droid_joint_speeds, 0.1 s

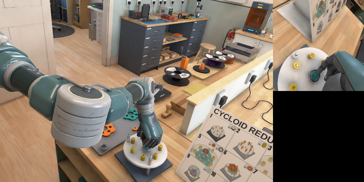R joints 92 84 -108 106 -113 81 -68, 424 -444 113, -3 31 -95, 7 -95 -31, 28, tips 15 17 125, 15 77 125, 7 43 74, -10 40 66, -22 39 60. Torso joints 774. Base. Camera -46 -775 659, 65 56 -51, 70 -70 12

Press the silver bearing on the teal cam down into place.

[0.02, 0.02, 0.04, 0.03, 0.02, 0.06, -0.01, 0.70, 0.000, 0.000, 0.000, 0.000, 0.000, 0.000, 0.000, 0.000, 0.000, 0.000, 0.000, 0.000, 0.000, 0.000, 0.000, 0.000, 0.000, 0.000, 0.00]
